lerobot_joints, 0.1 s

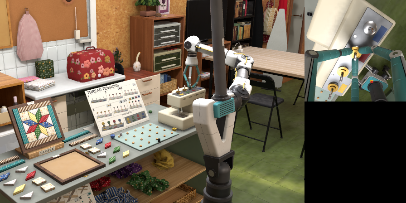R joints 130 64 -106 87 102 -103 -159, 594 -504 1012, 0 0 -100, -100 -1 0, 16, tips 0 -14 198, 14 7 199, -13 7 198. Torso joints 238. Base. Camera -893 1389 1717, 66 -68 -32, -71 -70 1
{"j1.pos": 129.6, "j2.pos": 64.3, "j3.pos": -105.8, "j4.pos": 86.7, "j5.pos": 102.1, "j6.pos": -103.4, "j7.pos": -158.6, "grip.pos": 9, "thumb_x.pos": 0.0, "thumb_y.pos": -13.8, "thumb_z.pos": 198.1, "index_x.pos": 13.7, "index_y.pos": 7.0, "index_z.pos": 198.6, "middle_x.pos": -12.8, "middle_y.pos": 6.7, "middle_z.pos": 198.1, "t1.pos": 238.2, "forward.pos": 0.0, "left.pos": 0.0, "turn_left.pos": 0.0}

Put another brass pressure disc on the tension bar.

{"j1.pos": 129.6, "j2.pos": 64.3, "j3.pos": -105.8, "j4.pos": 86.7, "j5.pos": 102.1, "j6.pos": -103.4, "j7.pos": -158.6, "grip.pos": 1, "thumb_x.pos": 0.0, "thumb_y.pos": -11.3, "thumb_z.pos": 197.1, "index_x.pos": 7.2, "index_y.pos": 4.0, "index_z.pos": 196.2, "middle_x.pos": -7.4, "middle_y.pos": 4.2, "middle_z.pos": 196.1, "t1.pos": 238.2, "forward.pos": 0.0, "left.pos": -0.1, "turn_left.pos": 0.0}
